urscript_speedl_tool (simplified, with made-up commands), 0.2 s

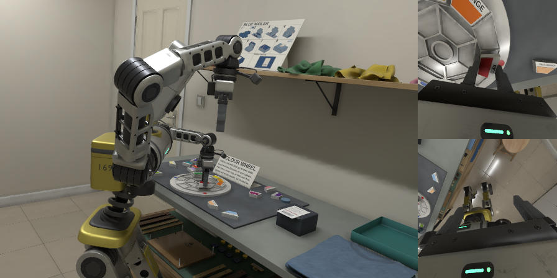R 46 147 930, 0 100 0, -3 0 -100, 110. L 29 532 1538, 0 100 0, 16 0 -99, 37. Base. Camera 598, 2 20 98, 100 -9 0

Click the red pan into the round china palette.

right: speedl(in_tool([0.000, 0.000, 0.000, 0.00, 0.00, 0.00]), a=5)
right: rq_move(0)
left: speedl(in_tool([0.000, 0.001, 0.039, 0.00, 0.00, 0.00]), a=5)
left: rq_move(193)
set_base([0.000, 0.000, 0.00])
